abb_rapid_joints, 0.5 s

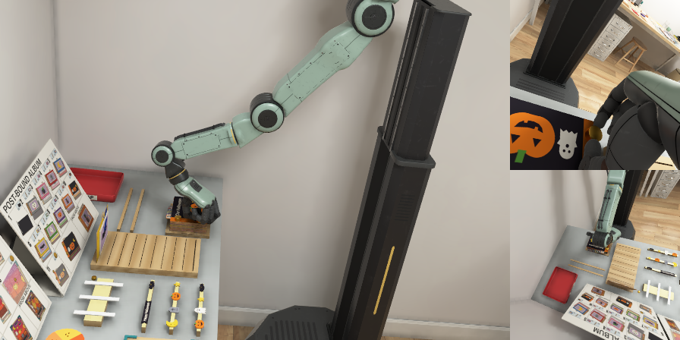R joints 0 31 36 12 -104 -161, 493 22 48, -3 0 -100, -94 35 3, 9, tips 22 35 129, 24 74 131, 8 53 89, -13 48 79. Torso joints 804. Base. Camera 509 1598 1071, -10 -88 -46, -99 4 12
MoveAbsJ [0.3,31.4,35.5,12.3,-103.7,-160.8], vmax, fine, tool0;
g_MoveTo 8.7;
Set_thumb [22.2,35.5,129.0];
Set_index [24.0,74.1,131.2];
Set_middle [8.2,52.5,89.2];
Set_ring [-13.5,48.5,79.4];
Set_torso [804.3];
Set_base [0.0,0.0,0.0];

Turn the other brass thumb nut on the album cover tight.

MoveAbsJ [8.0,24.4,47.6,27.0,-100.3,-136.0], vmax, fine, tool0;
g_MoveTo 0.0;
Set_thumb [23.1,41.1,126.1];
Set_index [24.5,69.2,128.0];
Set_middle [8.2,52.6,84.0];
Set_ring [-13.5,48.5,74.4];
Set_base [-0.2,0.0,0.0];
